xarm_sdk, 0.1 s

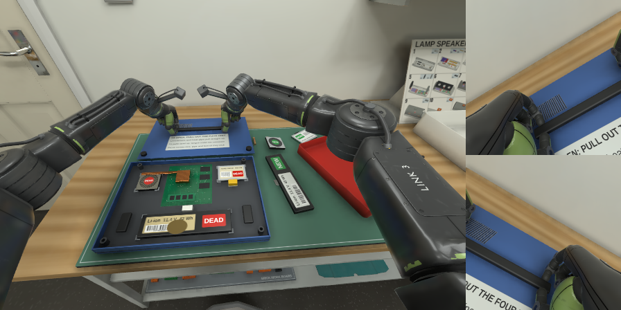R 686 -48 794, -4 19 -98, 100 -5 -5, 4, tips 17 32 107, 18 59 109, 6 45 63, -10 42 56, -22 42 51. L 694 125 793, -5 -16 -99, -100 5 4, 5, tips 17 -33 106, 18 -59 108, 7 -45 62, -10 -42 56, -22 -42 51. Base. Head -7 43. Camera 106 -10 1207, 72 -9 -68, -12 -99 0
right.set_servo_cartesian([685.9, -47.6, 793.5, -176.9, -10.5, 86.5])
right.set_gripper_position(39)
right.move_thumb(17.5, 32.4, 106.8)
right.move_index(18.2, 58.9, 108.6)
right.move_middle(6.4, 44.8, 62.9)
right.move_ring(-10.4, 42.3, 55.8)
right.move_little(-22.1, 41.5, 50.7)
left.set_servo_cartesian([694.1, 125.1, 792.5, 177.6, -9.6, -92.4])
left.set_gripper_position(40)
left.move_thumb(17.4, -32.7, 106.5)
left.move_index(18.3, -59.3, 108.2)
left.move_middle(6.7, -45.3, 62.3)
left.move_ring(-10.4, -42.5, 55.7)
left.move_little(-21.9, -41.8, 50.5)
base.move(0.0, 0.0, 0.0)
head.move(-7.1, 43.0)

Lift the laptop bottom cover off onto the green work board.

right.set_servo_cartesian([685.3, -47.0, 794.8, -176.9, -10.5, 86.6])
right.set_gripper_position(0)
right.move_thumb(18.5, 44.0, 100.2)
right.move_index(20.3, 45.8, 101.1)
right.move_middle(6.4, 44.8, 62.8)
right.move_ring(-10.1, 42.1, 56.0)
right.move_little(-21.6, 41.6, 51.0)
left.set_servo_cartesian([693.8, 124.2, 792.6, 177.6, -9.6, -92.4])
left.set_gripper_position(0)
left.move_thumb(18.8, -44.5, 99.9)
left.move_index(20.6, -46.4, 100.7)
left.move_middle(6.8, -44.5, 62.8)
left.move_ring(-10.1, -42.3, 55.9)
left.move_little(-21.4, -41.4, 51.4)
